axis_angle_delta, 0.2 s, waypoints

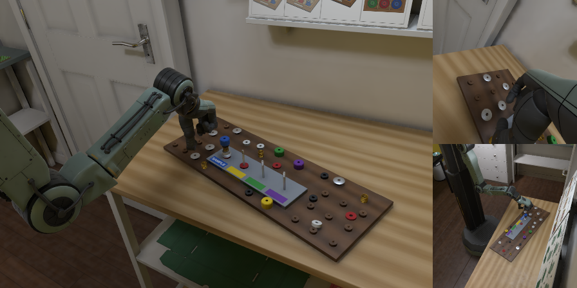R 565 156 877, 0 -1 -100, 79 61 -1, 21, tips 22 28 129, 23 84 130, 8 52 89, -13 49 80. Base. Camera 142 -632 1473, 43 70 -57, 80 -58 -12

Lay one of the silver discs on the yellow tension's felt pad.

position: -0.7 1.5 -4.2; rotation: 0.95 0.10 0.30 0.4; gripper: 2.0; thumb: 0.0 0.0 0.0; index: -0.1 -0.1 0.0; middle: 0.0 0.0 0.0; ring: 0.0 0.0 0.0
base: 0.0 0.0 0.0
